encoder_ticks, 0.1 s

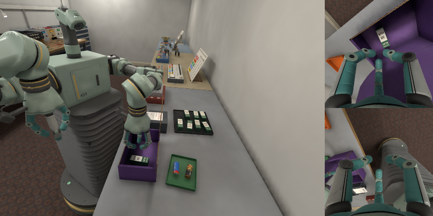R joints 121 61 -86 124 -110 134 33, 340 -291 238, 0 1 -100, -97 26 0, 36, tips 0 -26 146, 22 13 147, -22 13 146. L joints 94 -7 -76 64 -140 131 144, 517 -106 138, 0 0 -100, -50 87 0, 19, tips 0 19 145, 15 -8 144, -14 -8 144. Torso joints 254. Base. Camera 797 -433 576, -42 74 -53, 84 53 7
3424,2747,1067,3461,801,3578,2420,36,0,-26,146,22,13,147,-22,13,146,3117,1967,1185,2779,452,3536,3683,19,0,19,145,15,-8,144,-14,-8,144,254,0,0,2048

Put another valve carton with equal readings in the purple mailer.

3424,2748,1066,3461,800,3578,2420,36,0,-26,146,23,13,147,-23,13,147,3115,1981,1185,2806,455,3538,3681,30,0,23,147,20,-11,147,-20,-11,147,254,0,0,2048
